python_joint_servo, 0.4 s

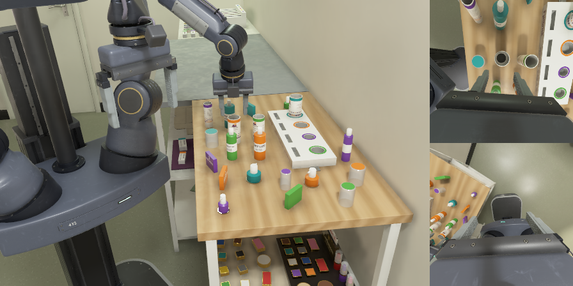R joints -48 30 1 74 -13 92 50, 373 56 310, 0 0 -100, 0 -100 0, 110. L joints 39 -12 -2 126 -35 58 116, 183 442 127, -17 16 -97, 66 75 0, 55. Torso joints 503. Base. Camera 925 -224 564, -69 54 -48, 64 76 -5
right.servo_j([-0.841, 0.521, 0.011, 1.283, -0.233, 1.606, 0.875])
right.gripper.move(0.110)
left.servo_j([0.686, -0.205, -0.037, 2.202, -0.607, 1.016, 2.022])
left.gripper.move(0.055)
torso.move(0.503)
base.move(0.000, 0.000, 0.000)

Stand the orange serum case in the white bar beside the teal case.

left.servo_j([0.697, -0.207, -0.057, 2.201, -0.606, 1.006, 1.991])
